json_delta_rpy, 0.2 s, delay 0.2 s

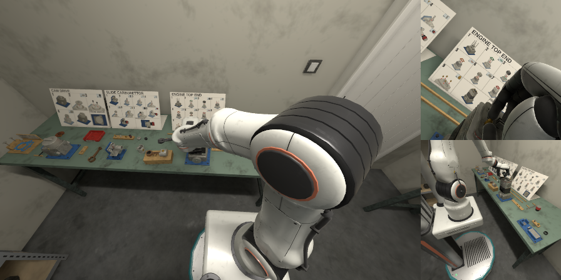R 559 304 1035, 30 2 -95, 95 7 30, 0, tips 24 50 155, 26 80 157, 8 61 105, -14 58 93, -31 55 85. Base. Head 3 49. Camera 18 162 1634, 65 3 -76, 5 -100 0

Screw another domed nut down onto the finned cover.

{"arm": {"position": {"x": -0.9, "y": -0.3, "z": 0.5}, "rotation": {"roll": -0.1, "pitch": -0.1, "yaw": -15.9}, "thumb": {"thumb_x": 1.0, "thumb_y": 5.2, "thumb_z": -2.9}, "index": {"index_x": 1.3, "index_y": -5.2, "index_z": -3.4}, "middle": {"middle_x": 0.0, "middle_y": 0.0, "middle_z": -3.3}, "ring": {"ring_x": 0.0, "ring_y": 0.0, "ring_z": -1.5}, "little": {"little_x": 0.0, "little_y": 0.5, "little_z": -1.5}}}
